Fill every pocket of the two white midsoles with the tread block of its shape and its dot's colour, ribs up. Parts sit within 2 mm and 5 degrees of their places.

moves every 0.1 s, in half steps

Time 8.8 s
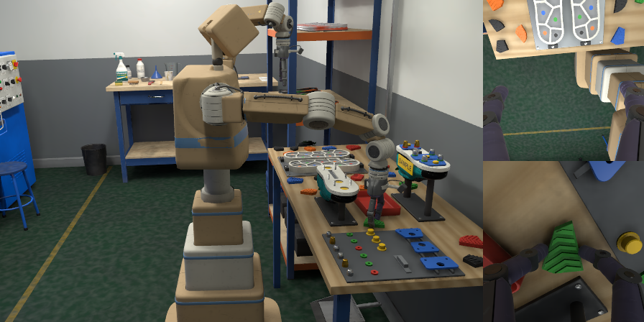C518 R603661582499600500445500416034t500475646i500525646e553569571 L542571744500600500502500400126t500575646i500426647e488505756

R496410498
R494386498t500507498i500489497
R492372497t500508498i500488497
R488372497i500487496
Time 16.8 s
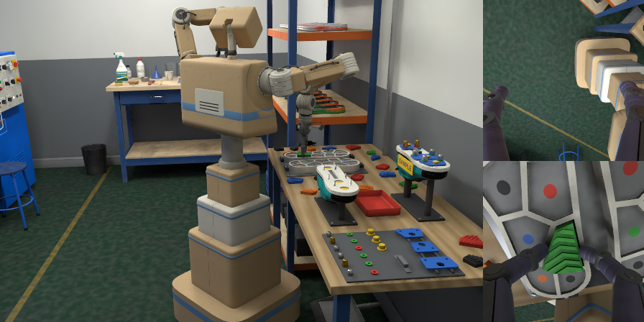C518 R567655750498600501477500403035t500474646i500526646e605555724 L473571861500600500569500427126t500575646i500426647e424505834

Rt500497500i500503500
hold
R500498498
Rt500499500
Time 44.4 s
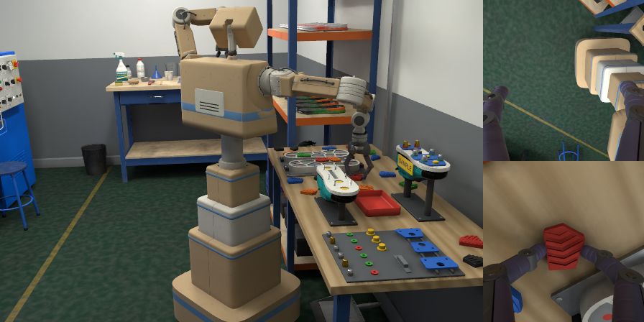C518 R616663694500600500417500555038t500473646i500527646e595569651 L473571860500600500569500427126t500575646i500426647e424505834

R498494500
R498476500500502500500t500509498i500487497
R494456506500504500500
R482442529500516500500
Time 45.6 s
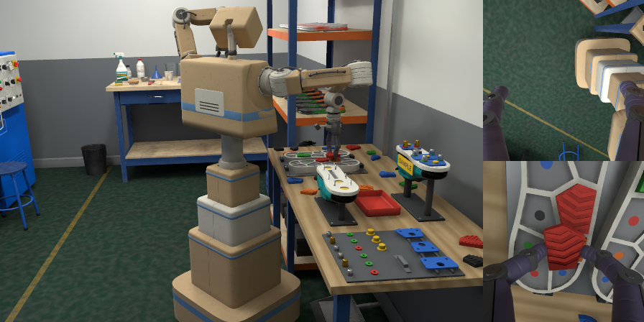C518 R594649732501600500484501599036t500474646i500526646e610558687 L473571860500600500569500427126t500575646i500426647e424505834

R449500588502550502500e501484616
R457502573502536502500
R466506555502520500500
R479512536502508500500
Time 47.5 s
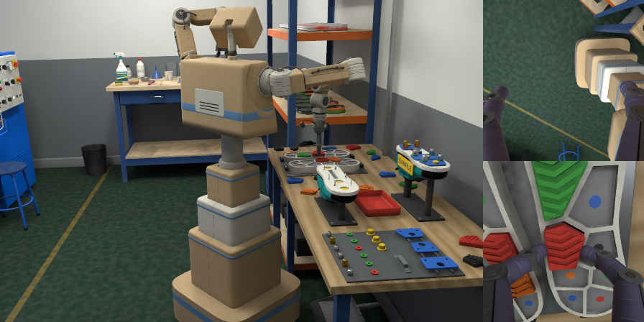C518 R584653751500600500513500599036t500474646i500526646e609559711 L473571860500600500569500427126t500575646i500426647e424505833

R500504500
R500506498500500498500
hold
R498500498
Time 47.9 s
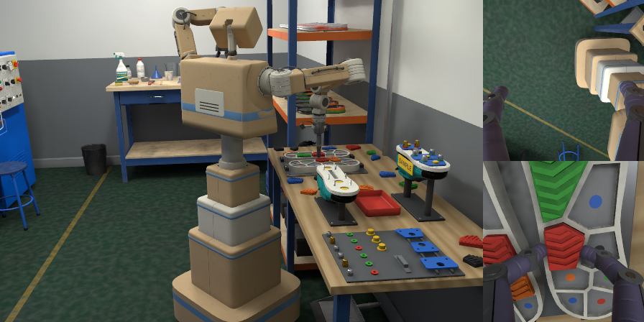C518 R584655751501600500514500599036t500474646i500526646e609559712 L473571860500600500569500427126t500575646i500426647e424505833

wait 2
Rt500506499i500490498
Rt500502499i500497499
Rt500499500i500501500
Rt500497500i500503500
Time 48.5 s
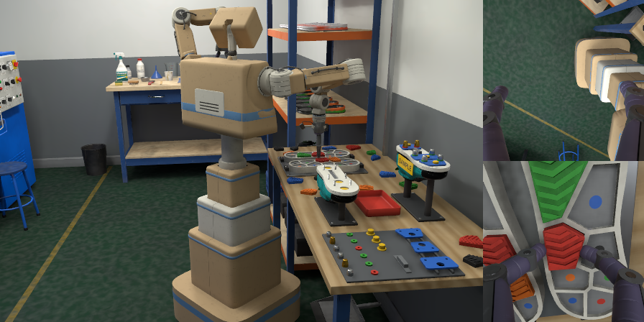C518 R584655751501600500514500599038t500472646i500527646e609559712 L473571860500600500569500427126t500575646i500426647e424505833

Ri500503500
Ri500503500
Rt500499500
hold
R500496498t500499500
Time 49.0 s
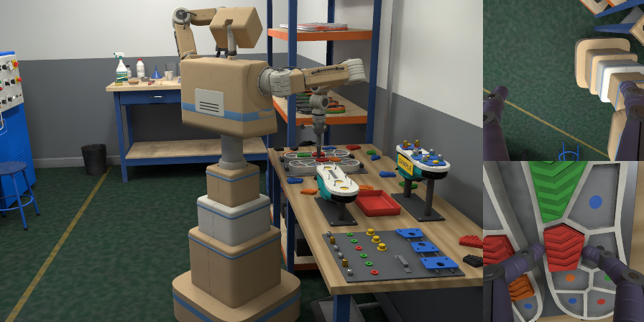C518 R584655751501600500514500599044t500470646i500530646e609560712 L473571860500600500569500427126t500575646i500426647e424505833

R500488498
R498480498500500502500
R498480498
R500484498
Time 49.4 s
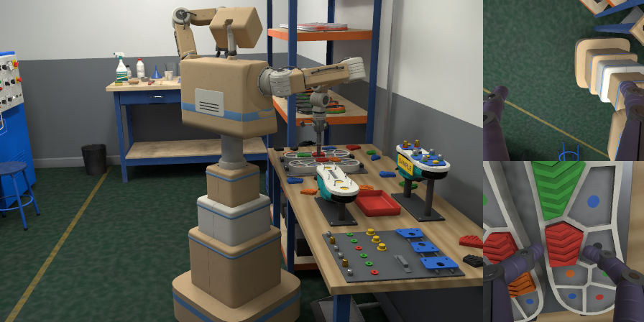C518 R584652751500600500513500599045t500469646i500530646e609558711 L473571860500600500569500427126t500575646i500426647e424505833

R500490500
hold
hold
R498498498
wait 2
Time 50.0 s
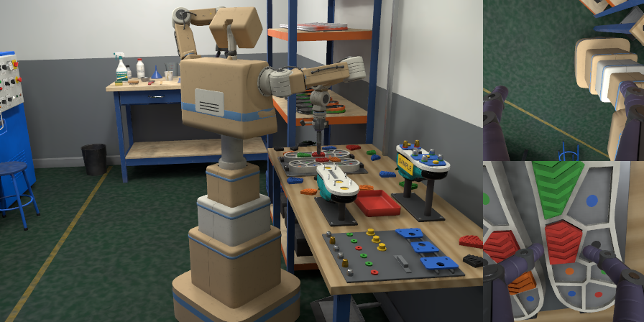C518 R584651751500600500514500599045t500469646i500530646e609557711 L473571860500600500569500427126t500575646i500426647e424505833

R500496498t500512500i500489500
R500494498
Rt500512500i500489500
Rt500505500i500495500
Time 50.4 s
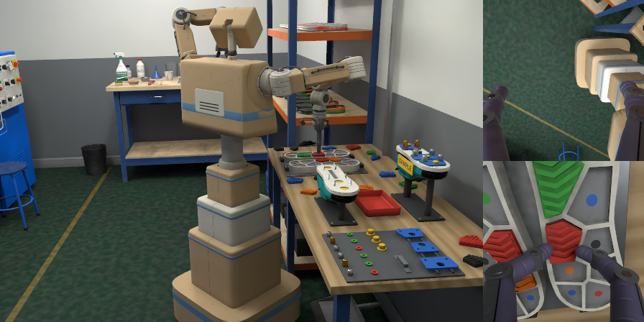C518 R584650751500600500513500599023t500481646i500521646e609557711 L473571860500600500569500427126t500575646i500426647e424505833

Rt500504500i500496500
Rt500501500i500499500
R500500498t500507498i500491497
Rt500501500i500497500
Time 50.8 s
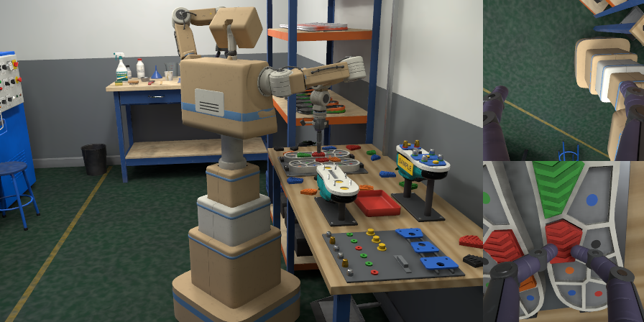C518 R584651751500600500514500599011t500487645i500514645e609557711 L473571860500600500569500427126t500575646i500426647e424505833

R500500498t500505498i500492498
R498502498t500498501i500503502
R498508498i500502501
R498512498t500497501
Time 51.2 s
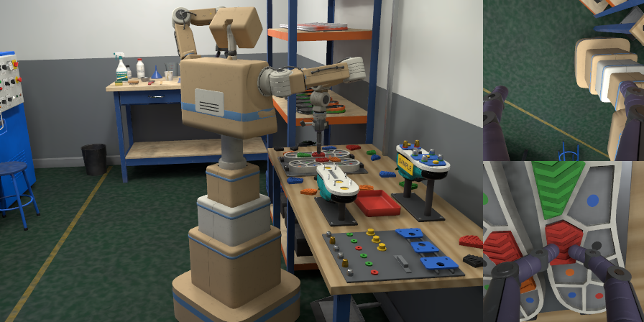C518 R584652751500600500514500599010t500487645i500513646e609558711 L473571860500600500569500427126t500575646i500426647e424505833

R498512498
R496512498t500497501i500502501
R502514498
R506516498
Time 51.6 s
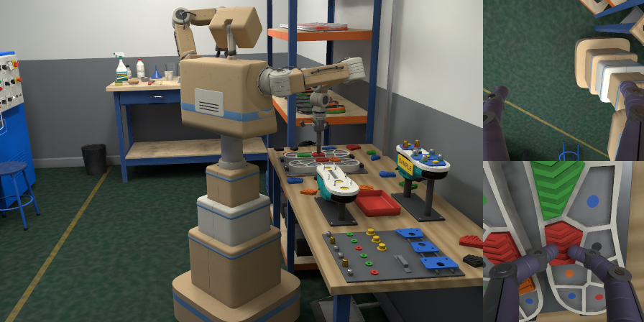C518 R584652751500600500513500599010t500486645i500513645e609558711 L473571861500600500569500427126t500575646i500426647e424505834

R504520496t500502500i500497499
R502524496t500506499i500492498
Rt500509497i500486495
Rt500509498i500487495
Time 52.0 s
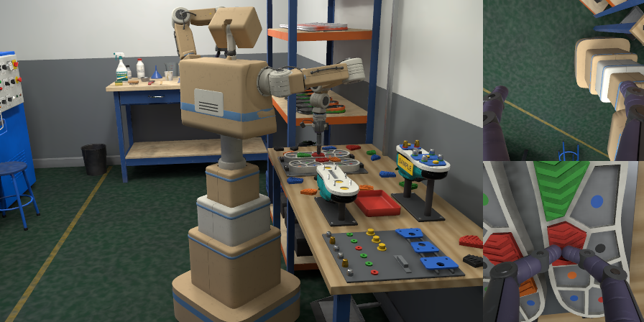C518 R584653750500600499513501599000t500490642i500504642e609559711 L473571860500600500569500427126t500575646i500426647e425505834

Rt500506499i500493497
Rt500494505i500511505
R502514506t500486505i500517504
R502502504t500470505i500528504
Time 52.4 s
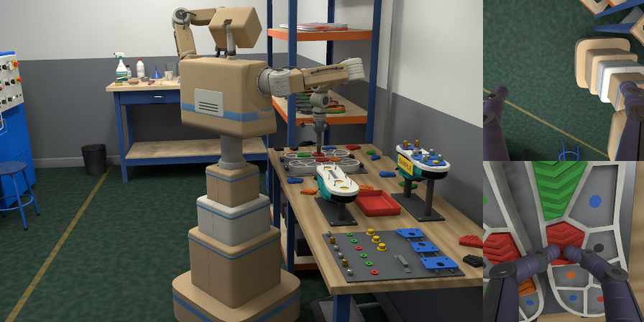C518 R584653751500600499513501599008t500486644i500511644e609559712 L473571861500600500569500427126t500575646i500426647e425505834

R504490498t500456502i500544501
R517484481502504500500t500453499i500544499
R533478465502510500500t500485498i500524499e506484447
R560482445502528500500t500505500i500503500e504488421
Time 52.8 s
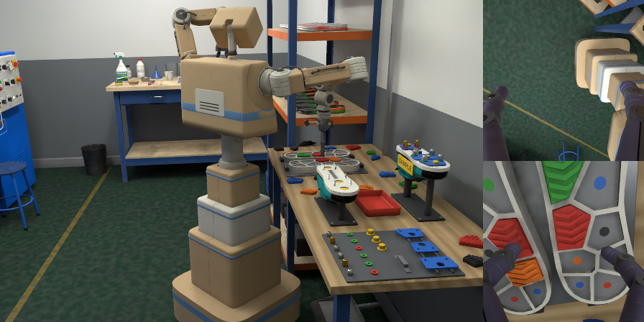C518 R590650746500600500520500598092t500444645i500552645e610557705 L473571861500600500569500428126t500575646i500426647e424505833

R583490429500548500500t500512501i500494501
R594496423500564500500i500494501
R600498418500574500500
R598498420500576498500i500498500
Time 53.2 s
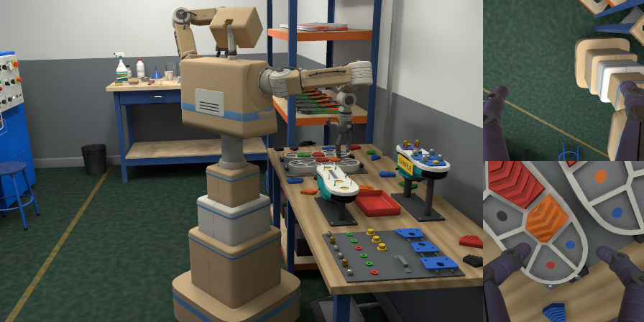C518 R608649732499600501558500581076t500454646i500546646e609558683 L473571860500600500569500427126t500575646i500426647e424505834

R598498418498578498500
R596496420498578498500i500499500e487504457
R598498420500578498500
R596500422500574498500
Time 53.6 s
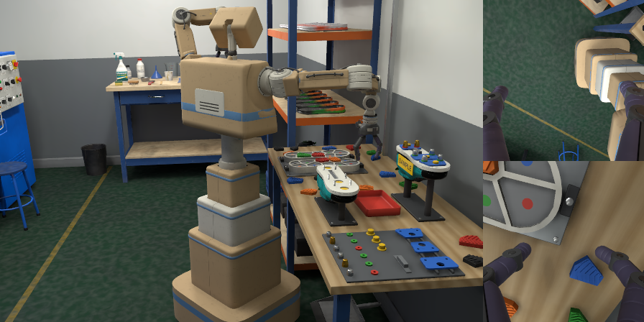C518 R633650712499600501596501529075t500454646i500545646e606561671 L473571860500600500569500427126t500575646i500426647e424505834

R591506425498566498500
R577518436498546496500
R557530456498524496500
R530534478498510498500
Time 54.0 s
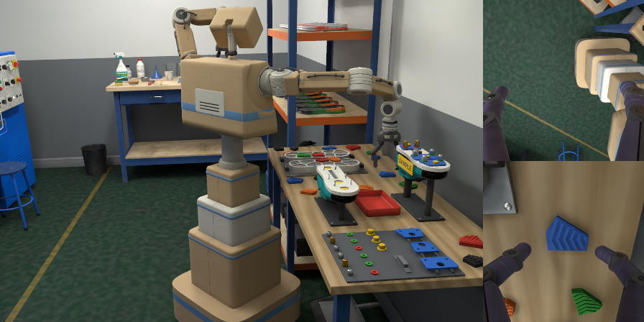C518 R648655700499600500600501499075t500454646i500545646e606564672 L473571860500600500569500427126t500575646i500426647e424505834

R512532493
R500518500
R496504502500500498500
hold
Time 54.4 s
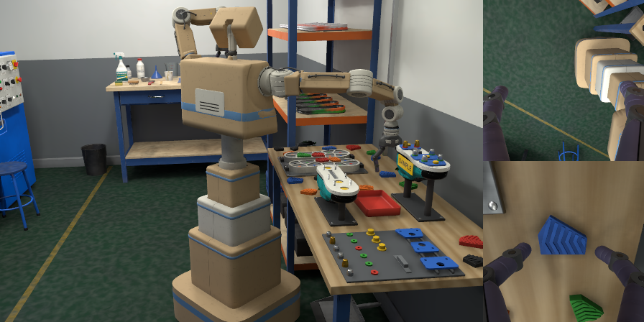C518 R649659700500600500600500498075t500454646i500545646e607566674 L473571860500600500569500427126t500575646i500426647e424505833

R498496500
R498498500t500505500i500495500
R496506502
R496514502500498500500t500505500i500495500
R496516500t500505500i500495500
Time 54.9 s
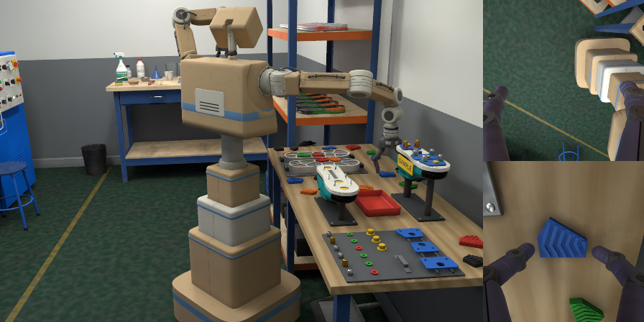C518 R649661700500600500600500499066t500459646i500541646e607567675 L473571860500600500569500427126t500575646i500426647e424505834

R498512500t500505500i500495500
R498506500t500505500i500495500
Rt500499500i500495500
Rt500502500i500497500
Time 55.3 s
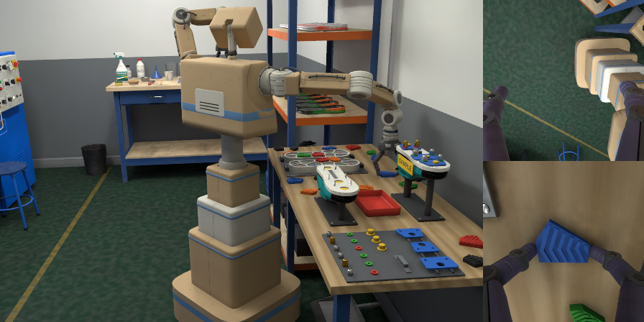C518 R648663700500600500600500499059t500462646i500537646e607568675 L473571860500600500569500427126t500575646i500426647e424505834

Rt500506499i500492499
Rt500510499i500487498
hold
Rt500510499i500486498
hold
hold
R496496502
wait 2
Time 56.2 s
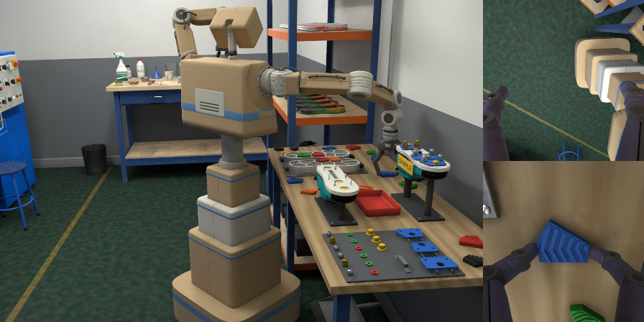C518 R648663700500600500600500499056t500464646i500536646e607568675 L473571860500600500569500427126t500575646i500426647e424505834

hold
R494476502500498498500
R487456511500494498500
R469452538500476500500
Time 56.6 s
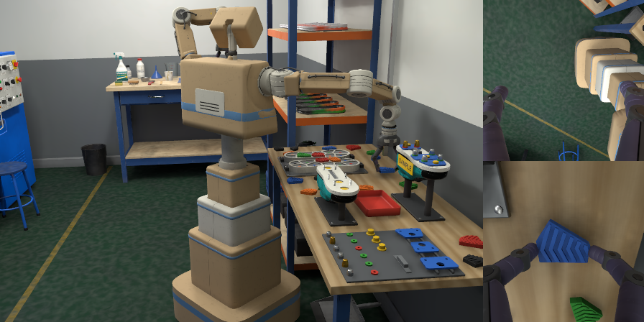C518 R647657702501600500600499503056t500464646i500536646e607566673 L473571860500600500569500427126t500575646i500426647e424505833

R451460564500456500500
R442470577500432500500e505478518
R442480575500416502500e508480531
R441486573500408502500e509482539
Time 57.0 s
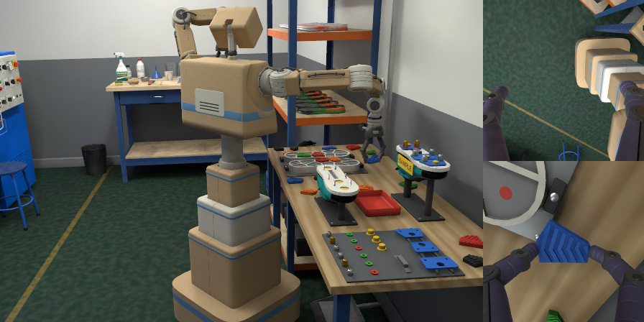C518 R636653716501600500589499547056t500464646i500536646e608562676 L473571860500600500569500427126t500575646i500426647e424505834

R441488571500406500500
R441488567500406500500
R439488565500406502500
R434490561500406502500
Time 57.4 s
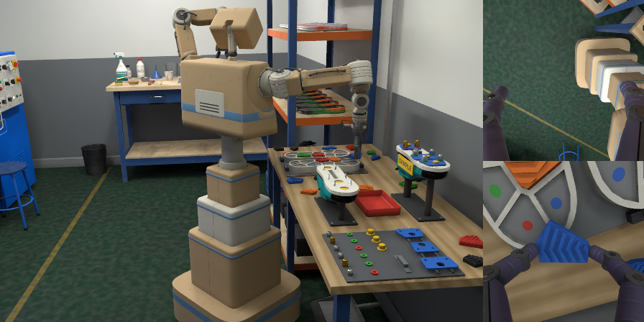C518 R622650733500600500527500596056t500464646i500536646e609559685 L473571860500600500569500427126t500575646i500426647e424506833

R432490559500404502500
R432492553500406502500e504484552
R428494550502408500500e500484556
R425494548502408500500e498486558
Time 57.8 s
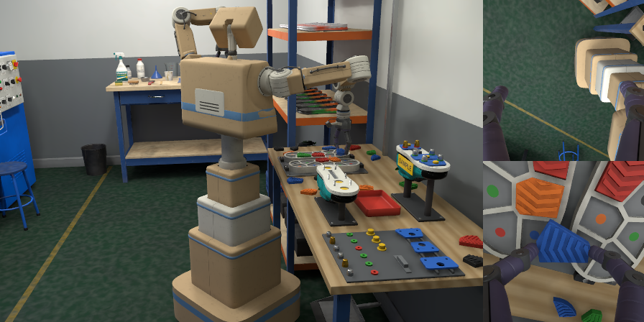C518 R607649744501600500458500591056t500464646i500536646e610555695 L473571860500600500569500427126t500575646i500426647e424505833

R423496544500406502500
R421496542500404502500
R419496538500406500500
R415498539500412500500
